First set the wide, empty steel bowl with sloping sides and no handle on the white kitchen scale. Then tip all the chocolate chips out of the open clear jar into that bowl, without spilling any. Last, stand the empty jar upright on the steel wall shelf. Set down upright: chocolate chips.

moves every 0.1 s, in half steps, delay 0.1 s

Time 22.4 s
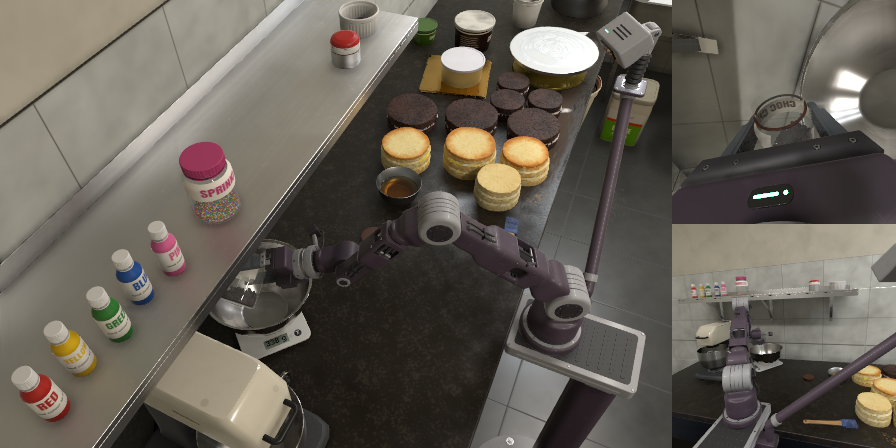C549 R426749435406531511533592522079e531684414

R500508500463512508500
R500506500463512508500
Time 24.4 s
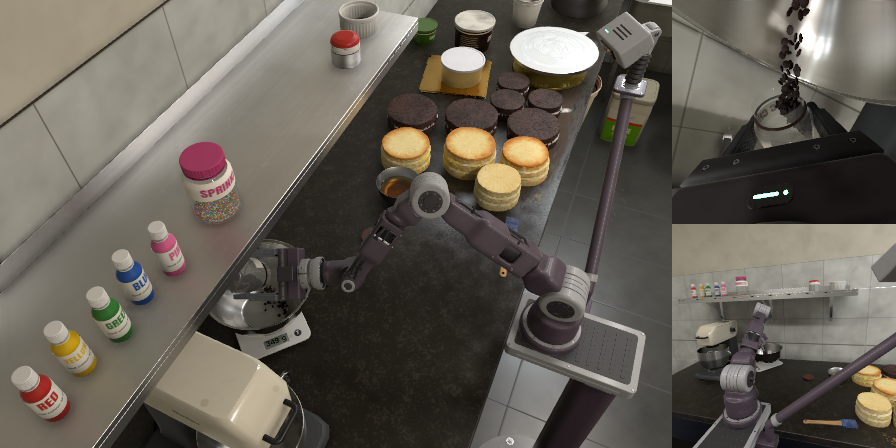C549 R426750435401512511497552415079e529693436

R500498500471502511500
R500498500471502511504
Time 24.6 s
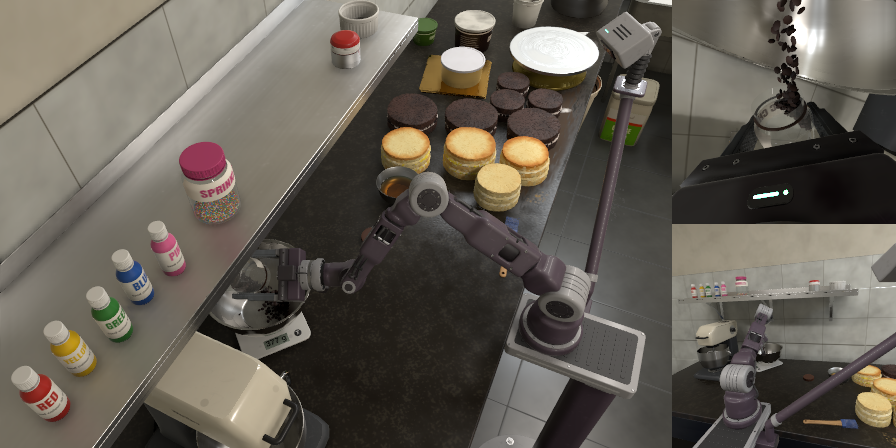C549 R426750435401509510494542410079e529695439

R499498502470502512500
R500500500473502510500
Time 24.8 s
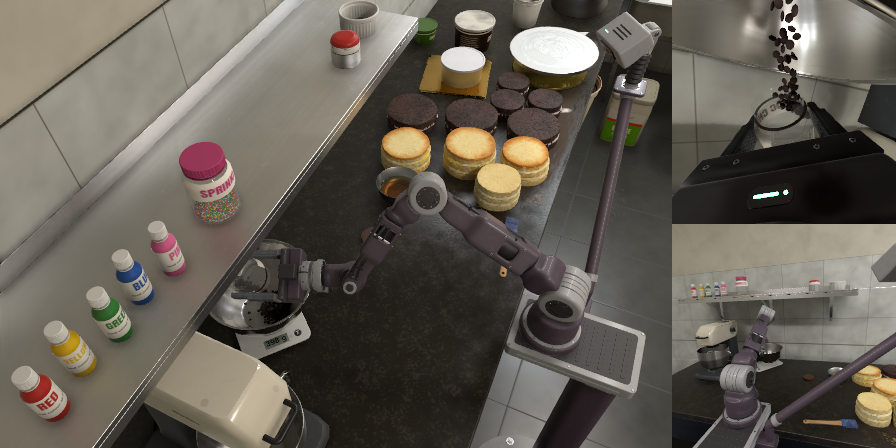C549 R426750435401507511492535406079e529697441

R500498500477502507500
R500498500485502505500
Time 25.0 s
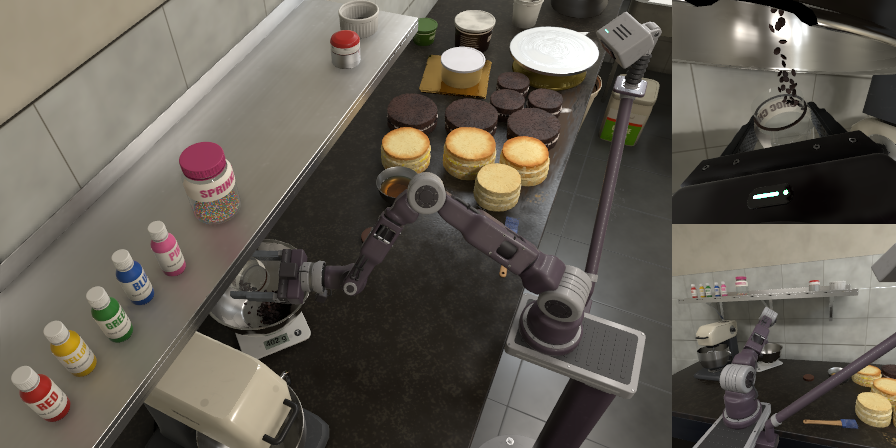C549 R426750435401505511491525404079e529699443

hold
hold
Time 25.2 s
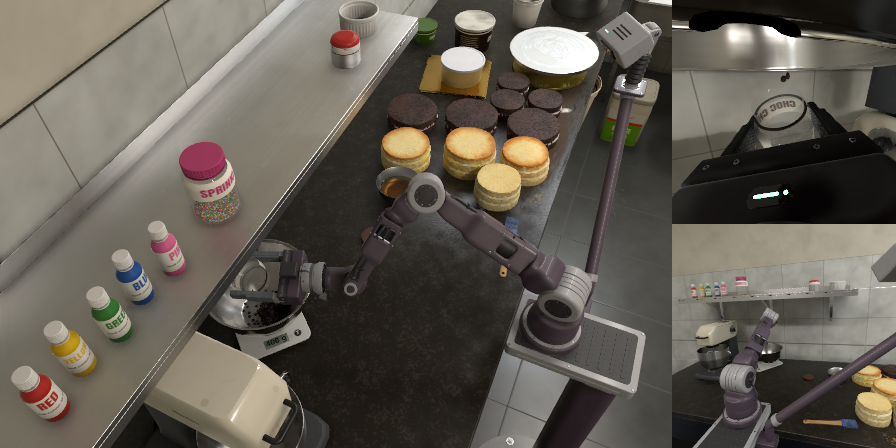C549 R426749435401503511490520403079e529699444

hold
hold
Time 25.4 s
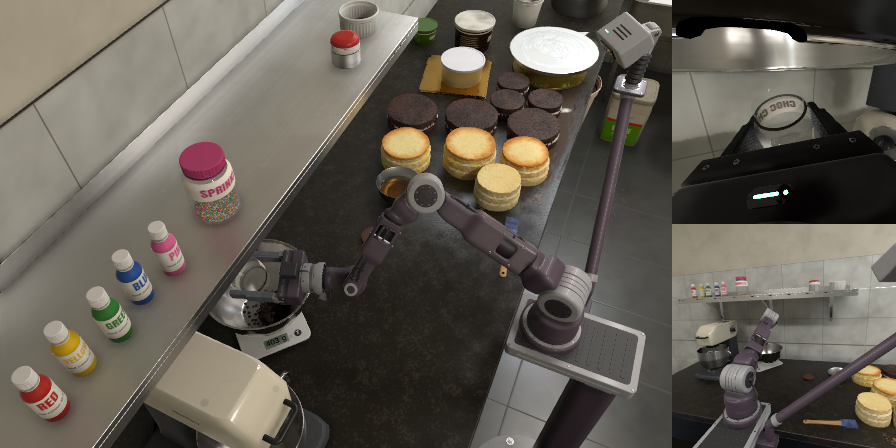C549 R426749435401503511490521403079e529699444

hold
R504498500512498495500e502484485
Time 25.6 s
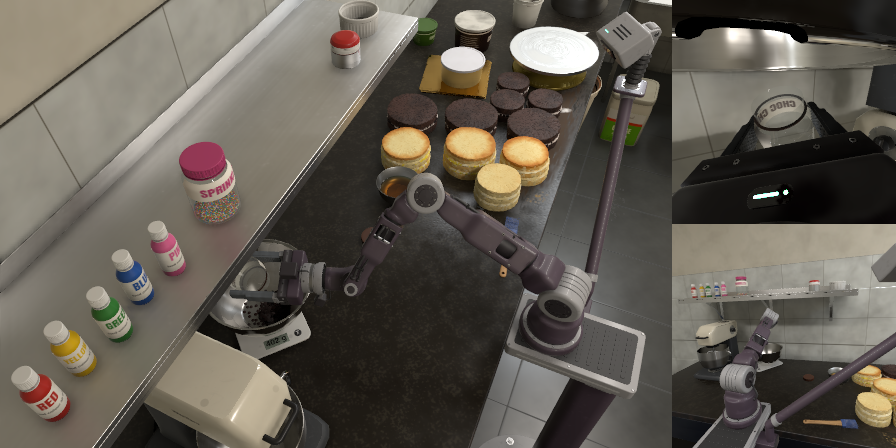C549 R426749435401503511490521403079e529699444

R508496498526498492500e506472478
R511494497534498490500e507468476
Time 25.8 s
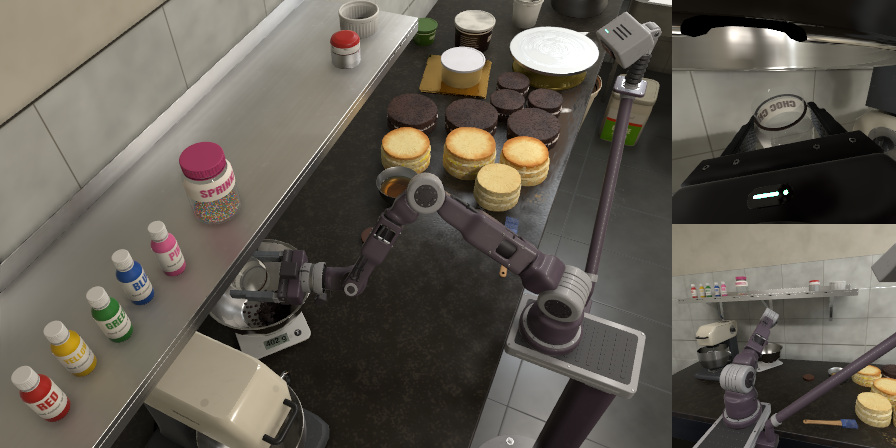C549 R427749435401505511491529405079e529697441

R513492498538496487500
R513492498538496487500
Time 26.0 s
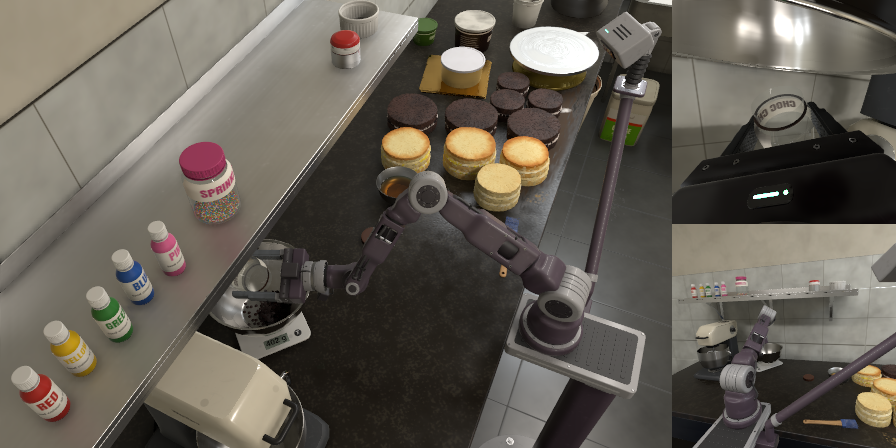C549 R428749435401507510493539408079e530693439

R513492498538496487500
R517492498538496487500
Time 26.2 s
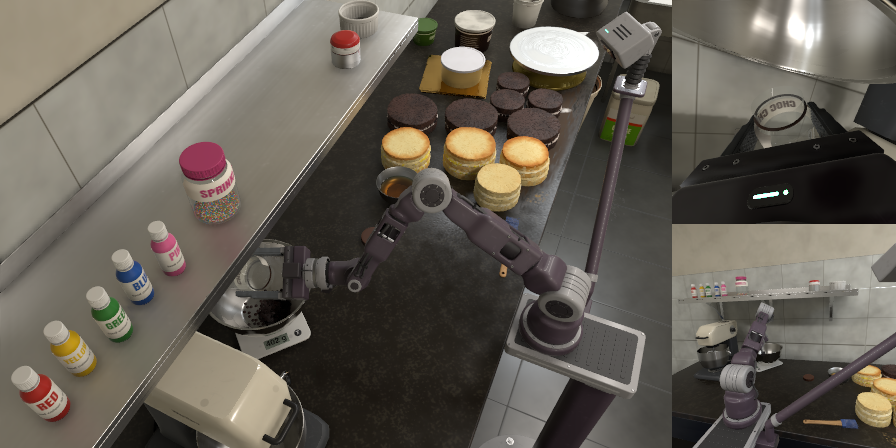C549 R429748435401510510497552414079e532690436

R523488497538496487500
R532482498538496487500
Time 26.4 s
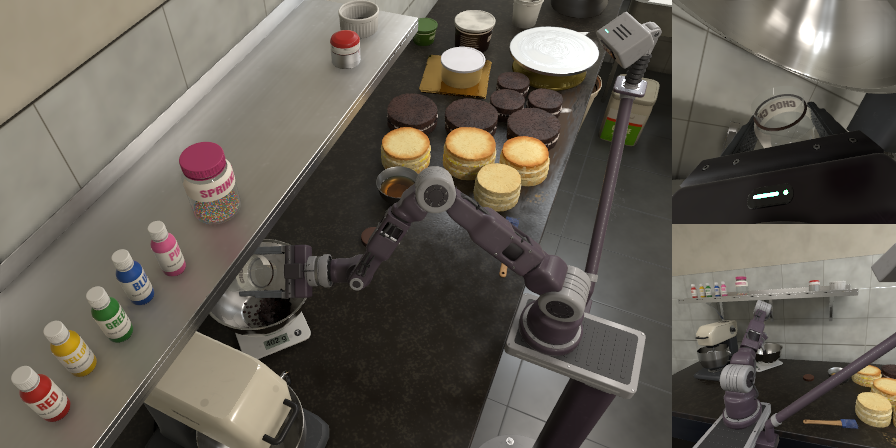C549 R431747434401513510501563423079e533686433

R541476497538496487500
R554470495536496486500
